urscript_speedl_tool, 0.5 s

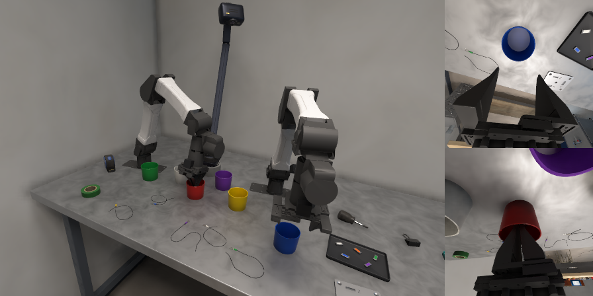R -71 468 767, -16 96 -21, 87 4 -49, 3. L 210 393 487, -1 100 -3, 96 1 -27, 75. Camera 507, 2 37 93, 100 -6 0

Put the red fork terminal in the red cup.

speedl(in_tool([-0.002, -0.007, -0.010, 0.04, 0.02, 0.00]), a=5) # right
rq_move(210) # right
speedl(in_tool([0.000, 0.000, 0.000, 0.00, 0.00, 0.00]), a=5) # left
rq_move(0) # left
